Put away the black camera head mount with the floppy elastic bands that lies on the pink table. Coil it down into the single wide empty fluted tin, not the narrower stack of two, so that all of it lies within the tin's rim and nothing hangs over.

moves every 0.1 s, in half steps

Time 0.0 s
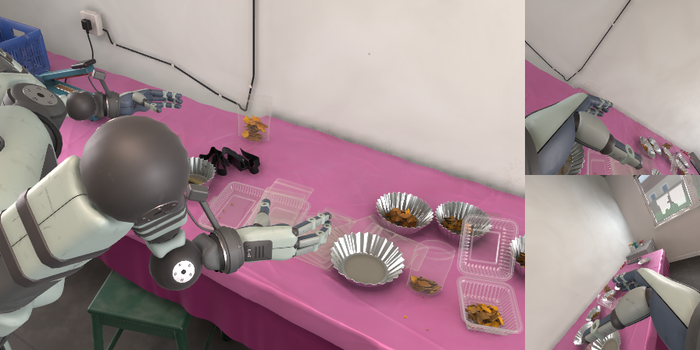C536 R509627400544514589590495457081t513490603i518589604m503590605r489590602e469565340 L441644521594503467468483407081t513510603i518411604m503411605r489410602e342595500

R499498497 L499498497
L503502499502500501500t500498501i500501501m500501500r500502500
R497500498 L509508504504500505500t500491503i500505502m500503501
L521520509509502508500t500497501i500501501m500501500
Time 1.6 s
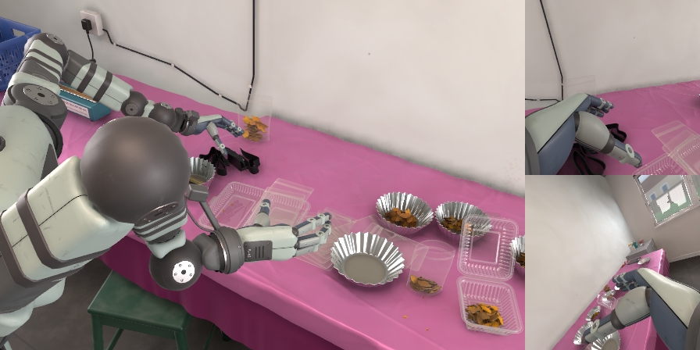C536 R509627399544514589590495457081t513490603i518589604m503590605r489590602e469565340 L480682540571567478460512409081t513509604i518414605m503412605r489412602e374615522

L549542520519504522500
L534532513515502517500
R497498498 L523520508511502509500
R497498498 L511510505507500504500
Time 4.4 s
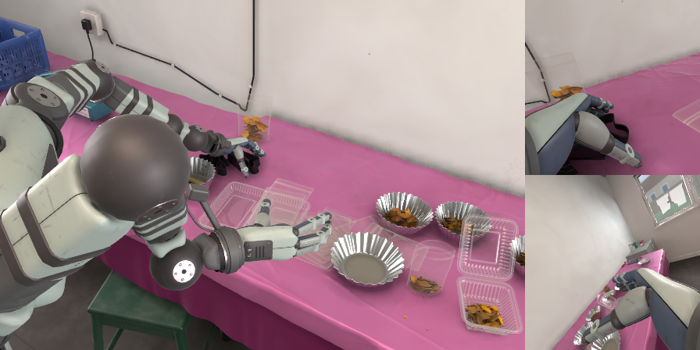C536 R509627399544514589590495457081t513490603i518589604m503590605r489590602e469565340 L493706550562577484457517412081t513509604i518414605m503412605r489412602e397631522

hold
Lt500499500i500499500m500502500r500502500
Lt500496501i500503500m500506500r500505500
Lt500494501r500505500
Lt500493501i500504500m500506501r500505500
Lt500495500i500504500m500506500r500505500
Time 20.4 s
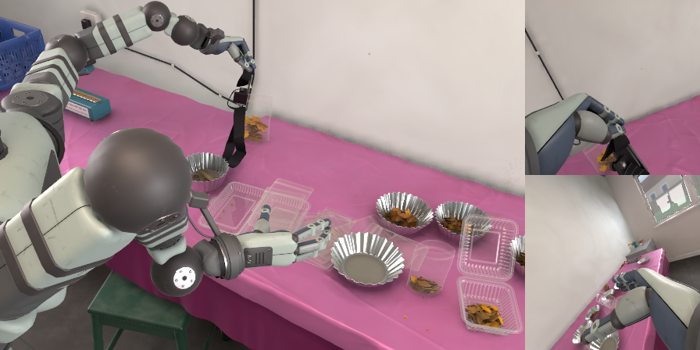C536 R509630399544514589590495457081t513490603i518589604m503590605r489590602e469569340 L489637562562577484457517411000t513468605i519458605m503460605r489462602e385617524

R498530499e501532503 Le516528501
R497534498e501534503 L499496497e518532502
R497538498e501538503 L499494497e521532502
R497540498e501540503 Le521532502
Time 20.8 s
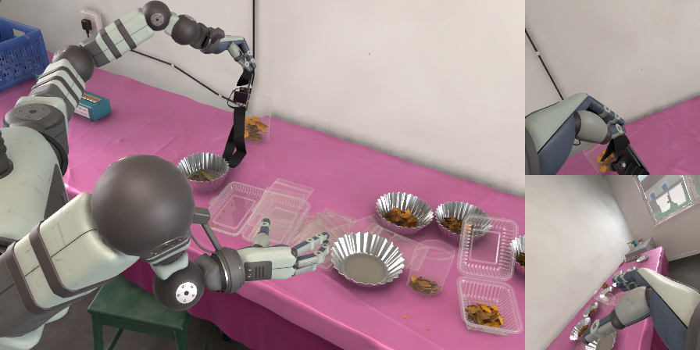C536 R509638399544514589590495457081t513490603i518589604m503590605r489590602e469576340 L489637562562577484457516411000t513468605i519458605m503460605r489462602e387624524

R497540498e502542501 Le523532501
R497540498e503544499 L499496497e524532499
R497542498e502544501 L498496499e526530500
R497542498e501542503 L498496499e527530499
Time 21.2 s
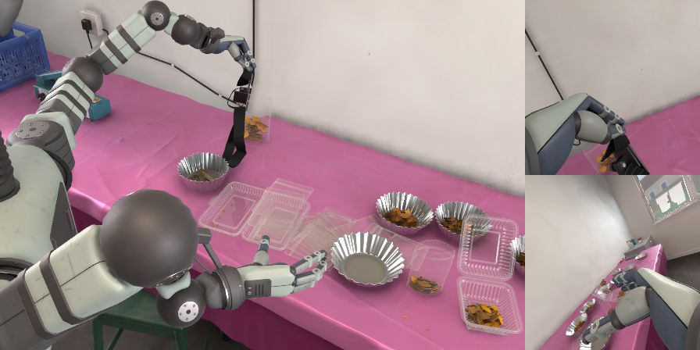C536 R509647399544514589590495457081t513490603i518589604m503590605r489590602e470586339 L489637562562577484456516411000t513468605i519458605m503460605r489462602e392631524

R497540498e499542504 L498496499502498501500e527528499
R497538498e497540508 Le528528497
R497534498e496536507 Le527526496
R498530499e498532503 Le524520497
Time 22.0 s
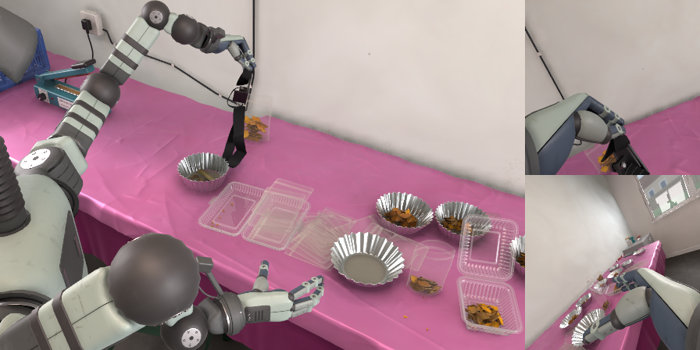C536 R509661399544514589590495457081t513490603i518589604m503590605r489590602e469600340 L489637562562577484457516411000t513468605i519458605m503460605r489462602e400639523

hold
hold
hold
hold
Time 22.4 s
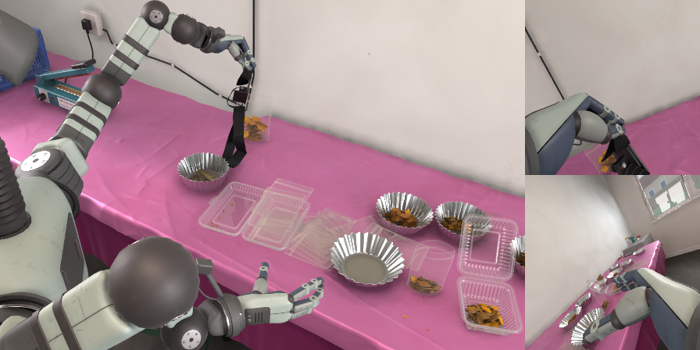C536 R509662399544514589590495457081t513490603i518589604m503590605r489590602e469600340 L489637562562577484457516411000t513468605i519458605m503460605r489462602e401639523

R499502509t500502501i500498501m500498500r500498500 L495502489501504498500
R500502519500498500500t500505501i500495501m500495500r500495500e502500523 L488502478501508498500
R501502534500496500500t500504501e481478583 L479504462498512499500e467506502
R501500553499494502500t500504500i500495500m500495500r500495500e440456650 L474506449498516499500e457506503
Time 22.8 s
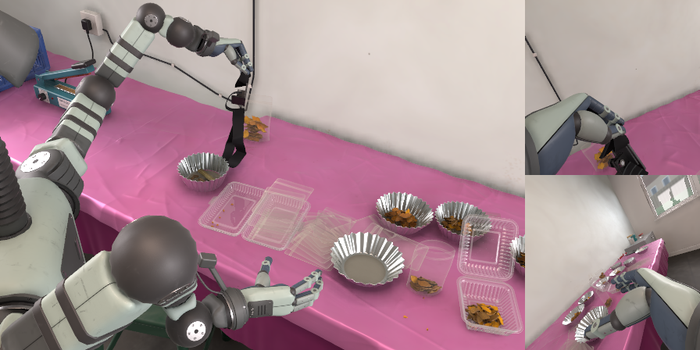C536 R510662405541514590591495459078t513494604i518584605m503585605r490585602e468599347 L487637556561576480451517414000t513468605i519458605m503460605r489462602e397641523

R502500566499492502500t500504500i500496500m500495500r500495500e410456661 L465508436498522499500
R503500572497492501500t500510501i500495501m500498500e432476604 L463510425497526498500
R508502572497492501500t500502500i500499500m500499500r500499500e472496546 L463510418497528498500
R508506572499492502500m500499500r500499500e502506518 L465508415499528497500
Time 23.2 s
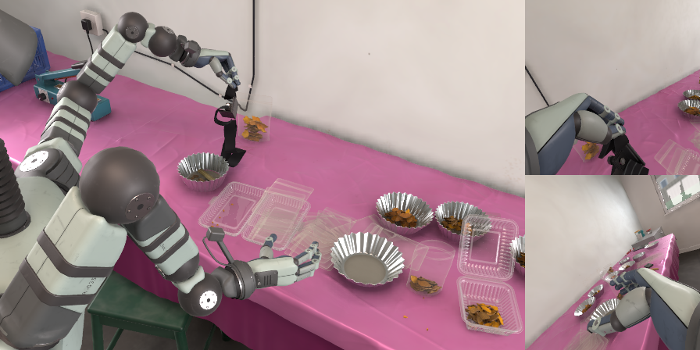C536 R511663421536516592593495464068t513500605i518580606m503582605r490581602e455593370 L479640540558575468437517425000t513468605i519458605m503460605r489462602e385644523

R506506574498490503500e512512510 L465508419499528497500
R505504575496490502500e517516507 L463510425498528499500
R501502575497490501500e518518509 L461512431498526499500
R497502570497488501500e511518517 L464512435497524498500
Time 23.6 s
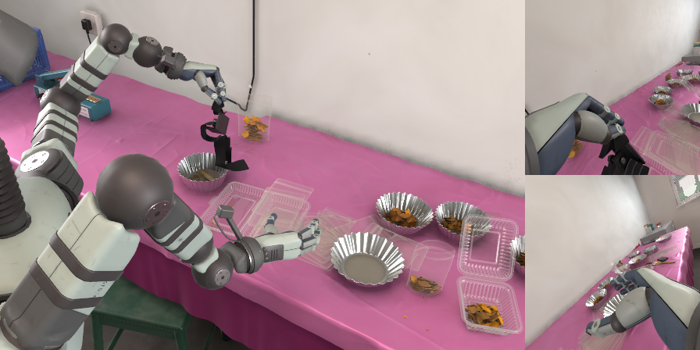C536 R512664438529518594596496471070t513498604i518581605m503581605r490581602e458596371 L471642524552574457424518438000t513468605i519458605m503460605r489462602e375648522

R487504563497486501500e510514514 L466510439497522498500
R474506557497484501500e509512511 L468508443498520499500m501511494
R461506551499480502500e508512506 L472508448498518499500
R455508547497476501500e512512500 L477506451498518499500
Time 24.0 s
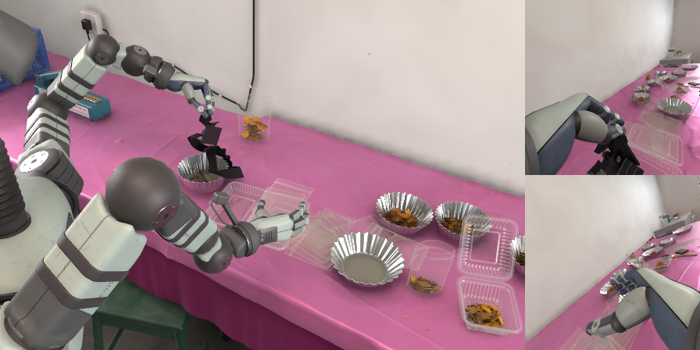C536 R506666451516520597599497485070t513498604i518581605m503581605r490581602e460599374 L465645512546573449416518449000t513469605i519458605m504460605r489462602e368651520

R449508545498476499500e509510504 L480502454498516499500
R447508544498476499500e509512508 L484500456498514499500
R446508546497474501500e513516506 L485500457498512499500
R448508547497474501500e518520505 L485500457498512499500
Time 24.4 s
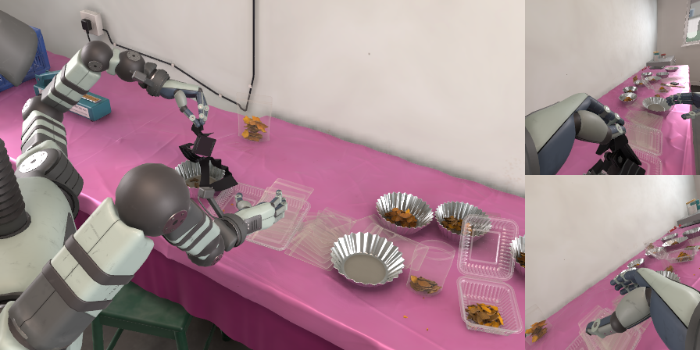C536 R494668462497522597600497504070t513498604i518581605m503581605r490581602e462601374 L461645503541572444411518458000t513469605i519458605m504460605r489462602e365652519

R449508545498474499500e516522508 L485498457498512499500
R447510544497476498500e517524511 L484498458497512501500
R446510546496476499500e516526513 L487500462498510499500
R448508547497476501500e518528512 L490500467498508499500
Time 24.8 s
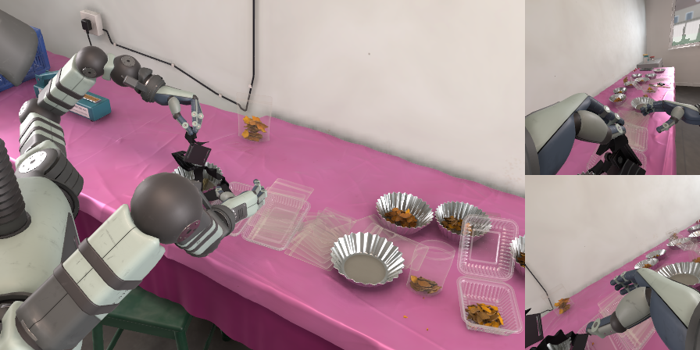C536 R482670472480525595598496522070t513498604i518581605m503581605r490581602e466606376 L459645495537571440408519465000t513469605i519458605m504460605r489462602e363653518

R454508541498478499500e513526513 L492498476498506499500
R461506534498480499500e511524512 L494498484498506499500
R470504523500486500500e513522506
R481500514500492500500e512516500 L498498496
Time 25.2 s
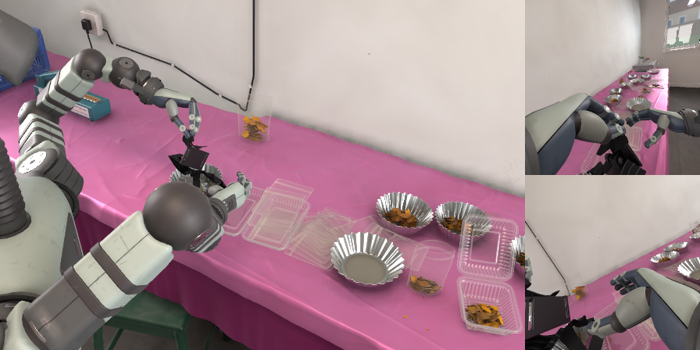C536 R474672479468525591594496534070t513498604i518581605m503581605r490581602e469611378 L458645492536570438407519468000t513469605i519458605m504460605r489462602e362654517

R492500504500496500500
hold
hold
hold
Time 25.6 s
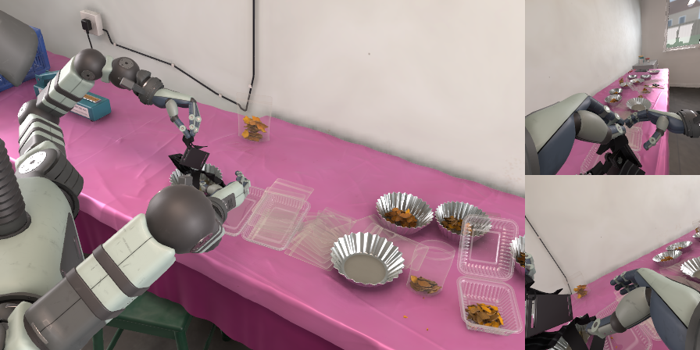C536 R473672480467525591594496535070t513498604i518581605m503581605r490581602e469612378 L458645492536570438407519468000t513469605i519458605m504460605r489462602e362654517

hold
hold
R498498496
hold
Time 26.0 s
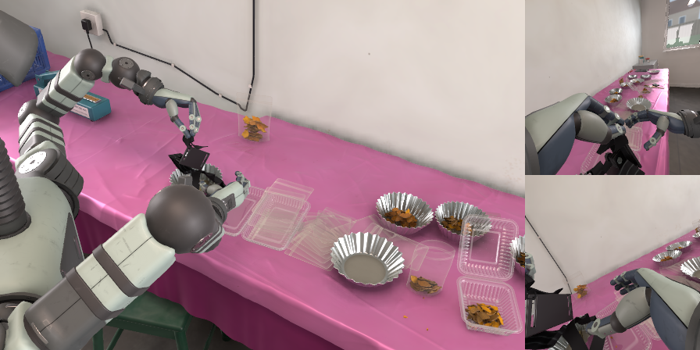C536 R473672479467525591594497535070t513498604i518581605m503581605r490581602e469612378 L458645492536570438407519468000t513469605i519458605m504460605r489462602e362654517

R498496496
hold
hold
R494504501t500498500i500501500m500501500r500502500
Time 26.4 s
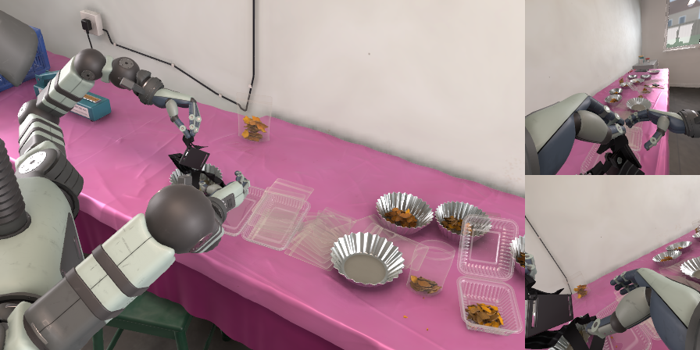C536 R473672479467525591594497535070t513498604i518581605m503581605r490581602e469612378 L458645492536570438407519468000t513469605i519458605m504460605r489462602e362654517

R491512506t500495500i500505500m500505500r500505500
R486522514t500492499m500508500r500509500e510528514
R482530520i500506499m500507500e520544513
R479534525i500504499e521552516
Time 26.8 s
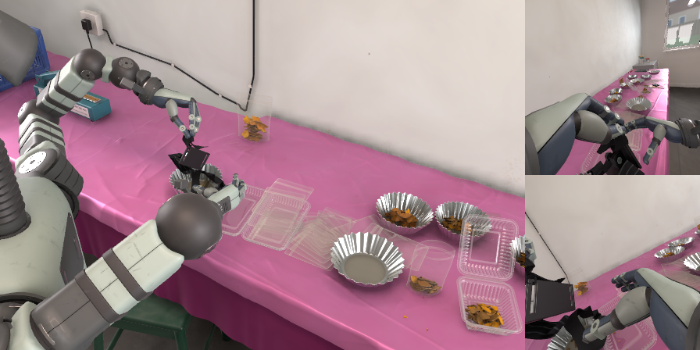C536 R470677483467525591594497535081t513490604i518587605m503589605r490589602e471618380 L458645492536570438407519468000t513469605i519458605m504460605r489462602e362654517

R477534528500500500500e516554520
R478528533e514556519
R479520536e510552518
R480514534e505548518
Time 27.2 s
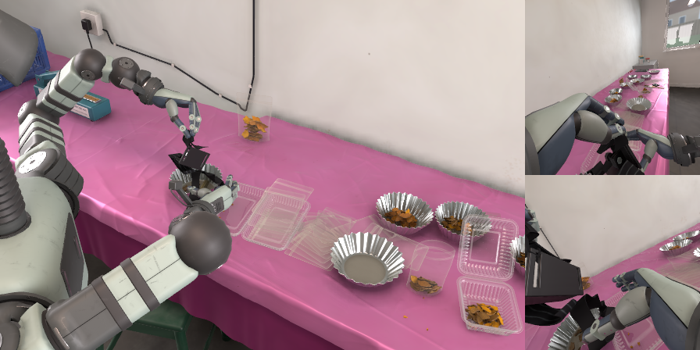C536 R466683491467525591593497535081t513490603i518589604m503589605r490590602e474629384 L458645492536570438407519468000t513469605i519458605m504460605r489462602e362654517

R481508536e503548517
R484506535e503546514
R486506529e501542513
R490504519e501536510
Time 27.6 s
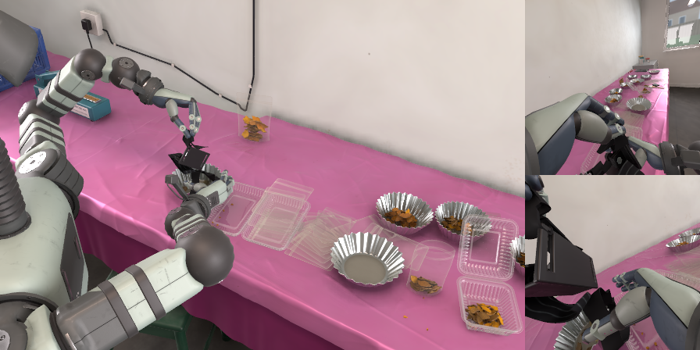C536 R463684498467526591593497535081t513490603i518589604m503589605r490590602e475639388 L458645492536570438407519468000t513469605i519458605m504460605r489462602e362654518

R492500512e501528506
R496498507e501516503
Re498504503
hold
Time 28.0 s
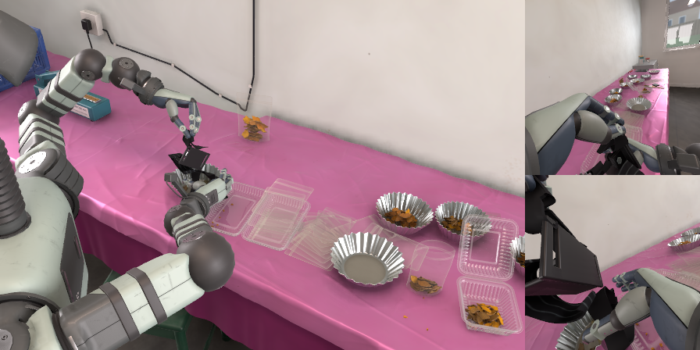C536 R462685500467525591593496535081t513490603i518589604m503589605r490590602e475642388 L458645492536570438407519468000t513469605i519458605m504460605r489462602e362654517

hold
Rt500501501i500498501m500498500r500499500
Rt500504501i500495501m500495500r500495500
hold
Rt500505501i500495500m500495500r500496500
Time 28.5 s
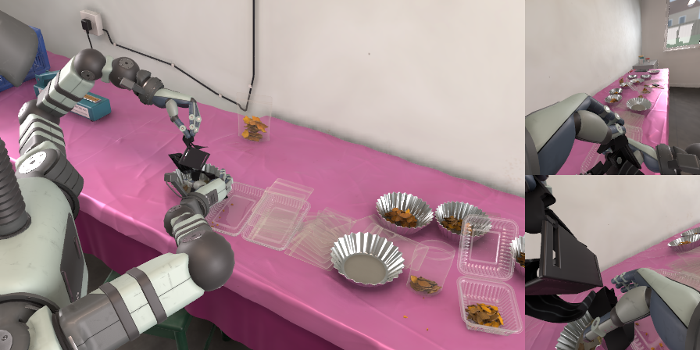C536 R462684500467525591593497535080t513492604i518584605m503585605r490586602e475642388 L458645492536570438407519468000t513469605i519458605m504460605r489462602e362654518

Ri500495500m500495500r500496500
Ri500495500m500495500r500495500
Ri500495500m500495500
Ri500495500m500495500r500495500
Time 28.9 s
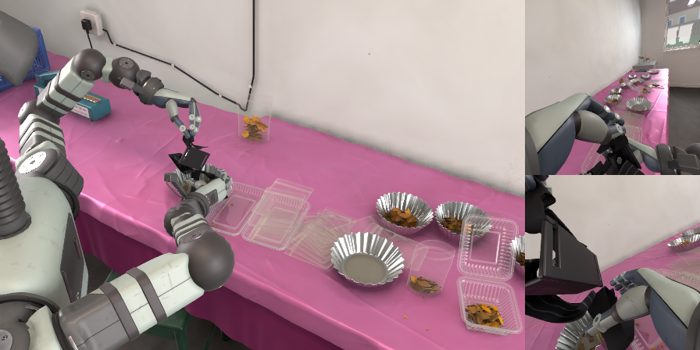C536 R462684500467525591593496535071t513496605i518579605m503580605r490581602e475642388 L458645492536570438407519468000t513469605i519458605m504460605r489462602e362654518

Rt500502500i500495500m500495500r500495500
Rt500502499i500495500m500495500r500495500
Rt500503499i500495500m500495500r500495500
Rt500503500i500495500m500495500r500495500
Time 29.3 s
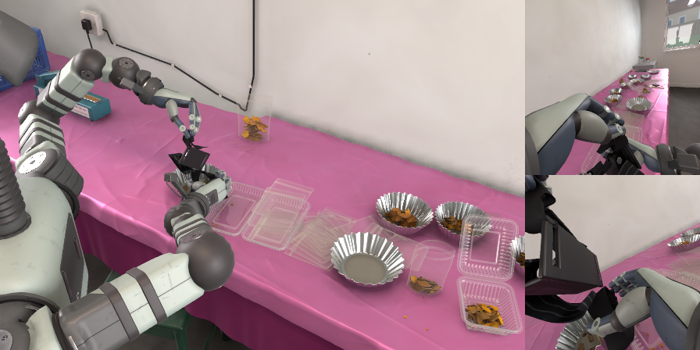C536 R462684500467525591593496535061t513499605i518572605m503574605r490575602e475642388 L458645492536570438407519468000t513469605i519458605m504460605r489462602e362654518

Rt500505500i500495500m500495500r500495500
Rt500506500i500495500m500495500r500495500
Ri500495500m500495500r500495500
Rt500505500i500495500m500495500r500495500
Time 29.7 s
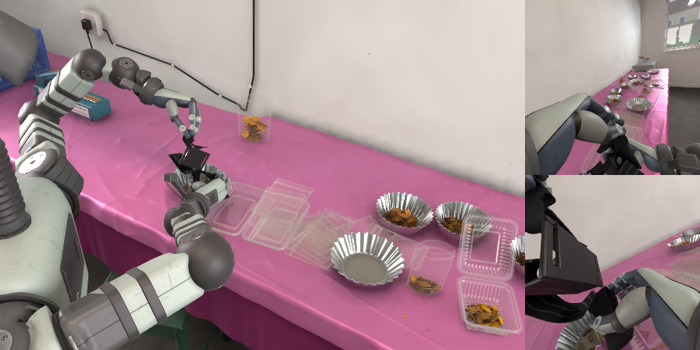C536 R462684500467525591593496535050t513505605i518566605m504568605r490569602e475642388 L458645492536570438407519468000t513469605i519458605m504460605r489462602e362654518

Rt500505500i500495500m500495500r500495500
Rt500505500i500495500m500495500r500495500
Rt500505500i500495500m500495500r500495500
Rt500505500i500495500m500495500r500495500
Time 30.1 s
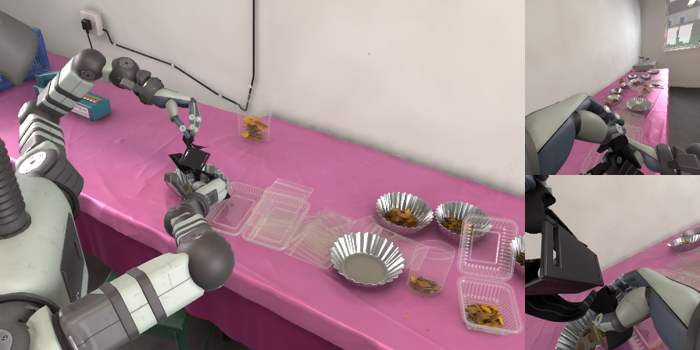C536 R462684500467525591593497535038t513510605i518560605m504561605r490563602e475642388 L458645492536570438407519468000t513469605i519458605m504460605r489462602e362654518

Rt500505500i500495500m500495500r500495500
Rt500505500i500495500m500495500r500495500
Rt500505500i500495500m500495500r500495500
Rt500505500i500495500m500495500r500495500
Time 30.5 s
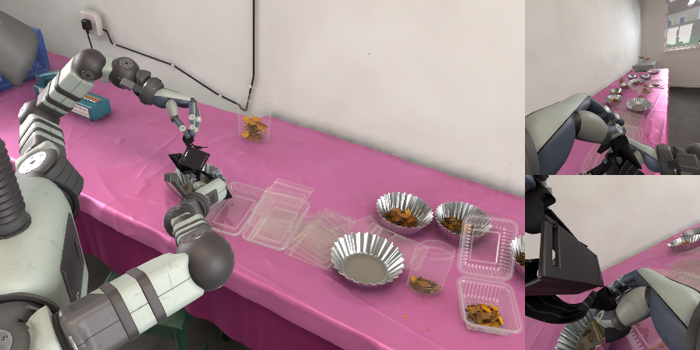C536 R462684500467525591593497535027t513516605i518554605m504556605r490556602e475642388 L458645492536570438407519468000t513469605i519458605m504460605r489462602e362654518

Rt500505500i500495500m500495500r500495500
Rt499505500i500495500m500495500r500495500
Rt499506500i500495500m500495500r500495500
Rt500506500i500494500m500494500r500495500
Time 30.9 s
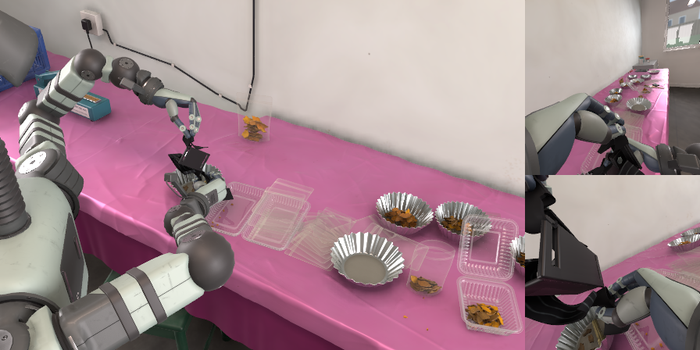C536 R462684500467525591593497535015t512521605i518549606m504550606r490550602e475642388 L458645492536570438407519468000t513469605i519458605m504460605r489462602e362654518

Rt500506500i500494500m500494500r500495500
Rt500506500i500494500m500494500r500495500
Rt500506500i500494499m500494500r500494500
Rt500506500i500494498m500494499r500494500
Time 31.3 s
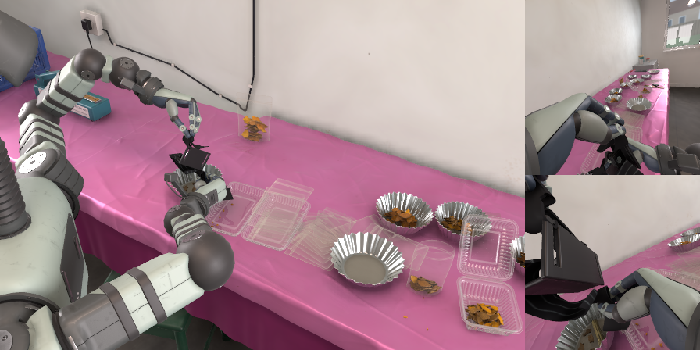C536 R462684500467525591593497535002t513528605i518542605m504543606r490544603e475642388 L458645492536570438407519468000t513469605i519458605m504460605r489462602e362654518

Rt500506500r500494500
Rt500507499m500496499
Rt501509497m500497498
Rt502523491i498488495m501492496
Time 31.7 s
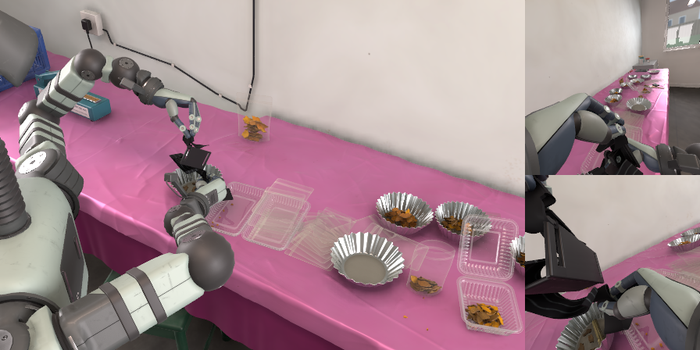C536 R462684500467525591593497535000t513529606i518541605m503541606r490539603e475642388 L458645492536570438407519468000t513469605i519458605m504460605r489462602e362654518

Rt504534483i497481491m501489494
Rt505537480i496479489m501488493
hold
Rt505537479m501488493
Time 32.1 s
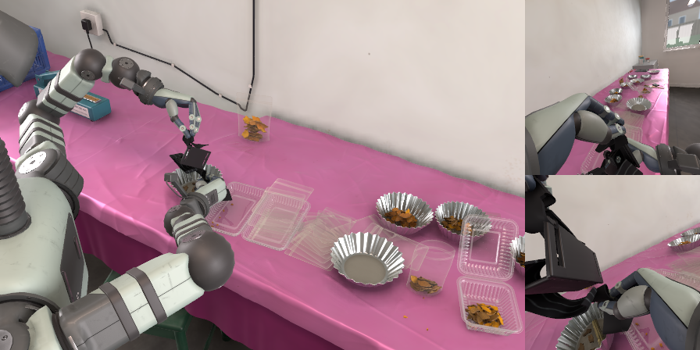C536 R462684500467525591593497535000t513530605i518540605m504540606r490538603e475642388 L458645492536570438407519468000t513469605i519458605m504460605r489462602e362654518

Ri496479488
Rt505537479
hold
hold
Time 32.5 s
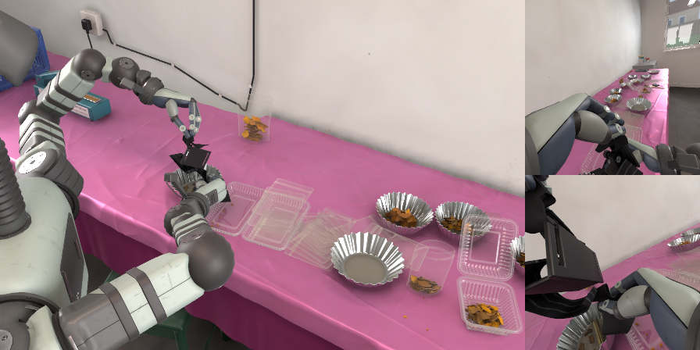C536 R462684500467525591593496535000t513531605i518541605m502539606r490538603e475642388 L458645492536570438407519468000t513469605i519458605m504460605r489462602e362654518

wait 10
R502498497 L495502497
R508496498e507514493 L492510497
R517492499e509516489 L488518500
R524492499e510514488 L484528502
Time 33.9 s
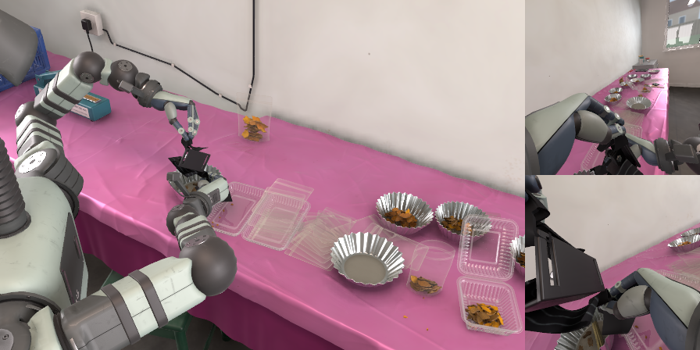C536 R464684500467525591593497535000t513531605i518541605m502539606r490538603e476644387 L457648492536570438407519468000t513469605i519458605m504460605r489462602e360655516

R530490498 L481540504
R534486499 L480552506
R538486501 L480566508
R538486501 L485576509
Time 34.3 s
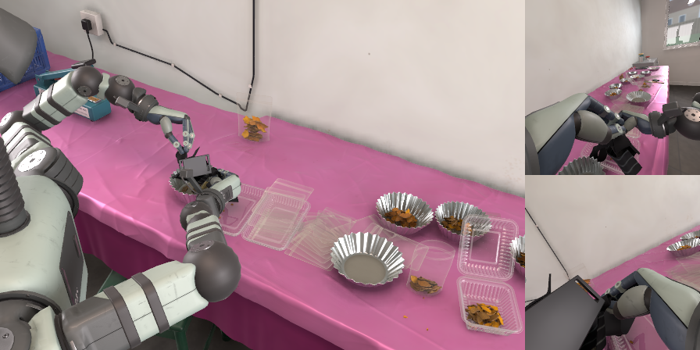C536 R472682500467525591593496535000t513531605i518541605m502539606r490538603e478644385 L453659494536570438407519467000t513469605i519458605m504460605r489462602e351659511

R536488500 L492580509503502499500
R537486498 L499582509504504501500
R534488499 L508578510506506502500
R529490500 L514572512509508501500
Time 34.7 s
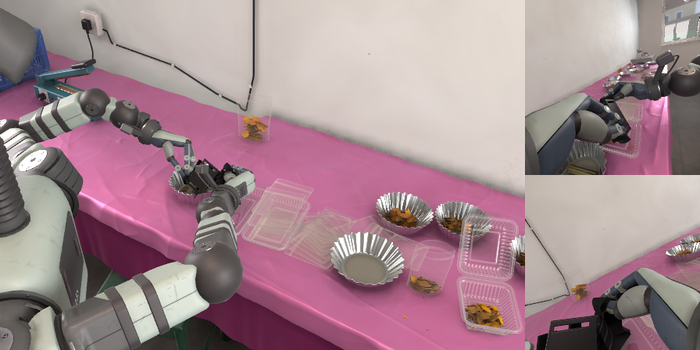C536 R479679501466525591593496536000t513531605i518541605m502539606r490538603e478643383 L453677497534572440406519471000t513468605i519458605m504460605r489462602e347662507

R520492499 L518562509509510501500
R513492499 L517552507509510501500
R507494497500502500500 L512536503508506503500
L506522502506504502500
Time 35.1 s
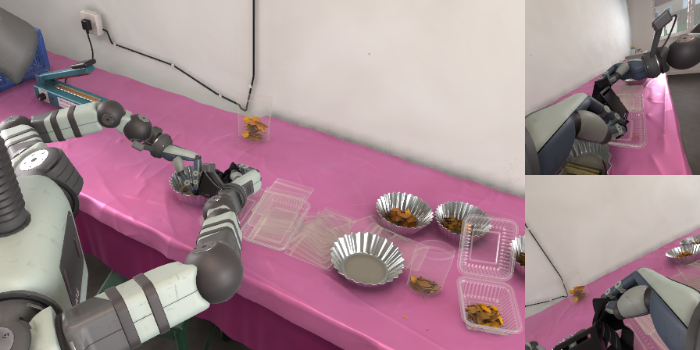C536 R482679501467526591593497535000t513531605i518541605m502539606r490538603e478643383 L457689500529576442405520478000t513468605i519458605m504460606r489462602e351661510

R502492497 L501512498
L497504498
hold
hold
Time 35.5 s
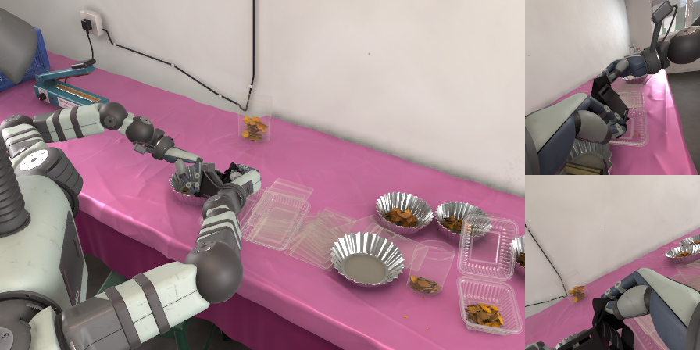C536 R482679501467526591594497535000t513531605i518541605m502539606r490538603e478643383 L457690500529577443404521479000t513468605i519458605m504460606r489462602e351661511

hold
Lt504467482i496521489m501510494r500499500
Lt502480490i498509495m500501497r499493501
Lt500500498i499492500m500488499r499485501
Lt500511500i500485501m500484500r499483500
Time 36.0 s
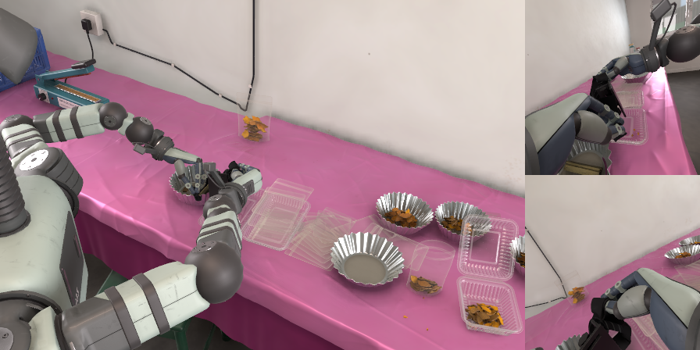C536 R483678501467526591594497535000t513531605i518541605m502539606r490538603e478643383 L457691500529577443404520479000t512467604i519456606m503457605r489456603e351661511

L499496497t500514500i499483500m501486500r501489500
Lt500512501i499489499m500490500r501492500
Lt500505500i499497499m500496500r501496500
hold
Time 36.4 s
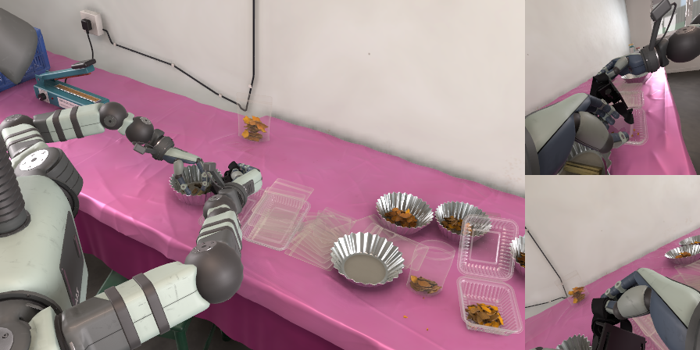C536 R483678501467526591594497535000t513531605i518541605m502539606r490538603e478643383 L457691500529577443404520479025t512480604i518441605m503442605r489443602e351661511

L498496499t500502500i500499500m500498500r500497500
L494492501t500505500i500495500m500494500r500494500
L491488506t500508500i500491500m500491500r500491500
L488482511t500510500i500489500m500489500r500489500
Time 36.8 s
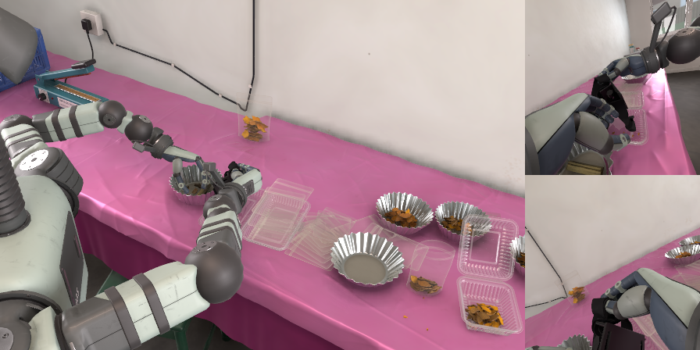C536 R483678501467526591594497535000t513531605i518541605m502539606r490538603e478643383 L456689501529577443404520479034t512484604i517437605m503437605r489437602e351661510

L483476515t500511500i500489500m500489500r500489500
L480472520t500512500i500489500m500489500r500489500
L480474523504504501500t500511500i500490500m500490500r500490500
L483478522512506500500
